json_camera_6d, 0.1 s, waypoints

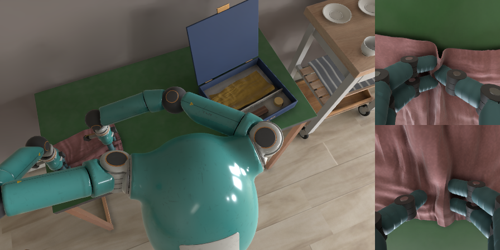R -324 84 1234, 3 44 90, -35 -84 43, 22, tips 0 -20 144, 12 19 144, -12 19 144. L -509 178 1193, 3 45 89, -36 -83 43, 0, tips 0 5 142, 12 -8 142, -12 -6 141. Base. Camera 1151, -2 -44 -90
{"right": {"position": [-0.324, 0.084, 1.234], "rotation": [-0.937, 0.324, -0.129, -0.348, -0.836, 0.425], "gripper": 0.022, "thumb": [0.000, -0.020, 0.144], "index": [0.012, 0.019, 0.144], "middle": [-0.012, 0.019, 0.144]}, "left": {"position": [-0.509, 0.178, 1.193], "rotation": [-0.933, 0.334, -0.133, -0.358, -0.828, 0.431], "gripper": 0.000, "thumb": [0.000, 0.005, 0.142], "index": [0.012, -0.008, 0.142], "middle": [-0.012, -0.006, 0.141]}, "base": [0.000, 0.000, 0.000]}

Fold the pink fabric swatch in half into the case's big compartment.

{"right": {"position": [-0.325, 0.083, 1.238], "rotation": [-0.935, 0.329, -0.133, -0.354, -0.837, 0.417], "gripper": 0.000, "thumb": [0.000, 0.006, 0.135], "index": [0.012, -0.003, 0.135], "middle": [-0.012, -0.003, 0.135]}, "left": {"position": [-0.510, 0.178, 1.194], "rotation": [-0.933, 0.336, -0.129, -0.357, -0.825, 0.437], "gripper": 0.000, "thumb": [0.000, -0.008, 0.136], "index": [0.012, 0.008, 0.134], "middle": [-0.012, 0.009, 0.133]}, "base": [0.000, 0.000, 0.000]}
